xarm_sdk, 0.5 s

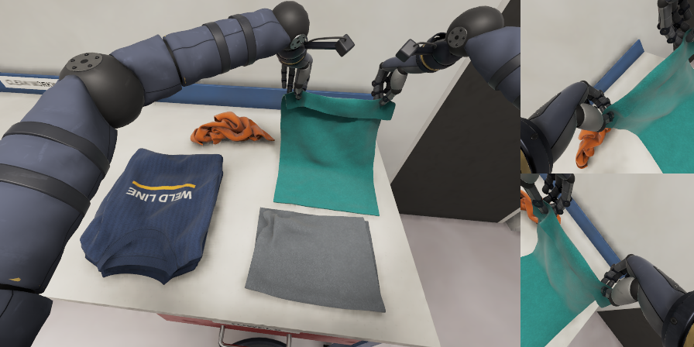R 701 -246 1044, 4 1 -100, 93 38 5, 2, tips 14 41 123, 21 58 125, 4 58 125, -13 55 122, -28 56 109. L 703 -36 1046, 5 -1 -100, -97 24 -5, 2, tips 16 -43 122, 21 -60 125, 4 -60 124, -12 -55 122, -28 -57 109. Base. Head 6 49. Camera 128 7 1379, 66 7 -75, 10 -100 0
right.set_servo_cartesian([701.5, -246.2, 1044.5, 177.4, 0.1, 112.1])
right.set_gripper_position(19)
right.move_thumb(13.8, 40.8, 122.7)
right.move_index(20.7, 57.9, 124.6)
right.move_middle(3.9, 58.0, 124.5)
right.move_ring(-13.1, 54.8, 122.1)
right.move_little(-27.6, 55.9, 109.4)
left.set_servo_cartesian([703.5, -36.4, 1045.6, -177.4, 0.1, -104.0])
left.set_gripper_position(20)
left.move_thumb(16.5, -43.0, 122.1)
left.move_index(20.9, -60.3, 125.1)
left.move_middle(3.9, -60.4, 124.2)
left.move_ring(-12.3, -55.5, 121.6)
left.move_little(-27.8, -57.5, 109.4)
base.move(0.0, 0.0, 0.0)
head.move(5.7, 48.7)

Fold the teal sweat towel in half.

right.set_servo_cartesian([735.0, -247.3, 1013.3, 177.3, 0.3, 112.1])
right.set_gripper_position(0)
right.move_thumb(17.5, 57.8, 115.6)
right.move_index(20.1, 47.7, 120.7)
right.move_middle(4.2, 52.7, 122.3)
right.move_ring(-13.0, 54.1, 121.9)
right.move_little(-27.5, 56.0, 109.4)
left.set_servo_cartesian([737.7, -36.6, 1014.1, -177.2, 0.1, -104.0])
left.set_gripper_position(0)
left.move_thumb(16.9, -56.6, 115.6)
left.move_index(20.2, -48.1, 120.9)
left.move_middle(4.2, -56.9, 122.8)
left.move_ring(-12.3, -56.3, 121.6)
left.move_little(-27.7, -57.9, 109.4)
base.move(-0.1, 0.0, 0.0)
head.move(5.6, 48.7)
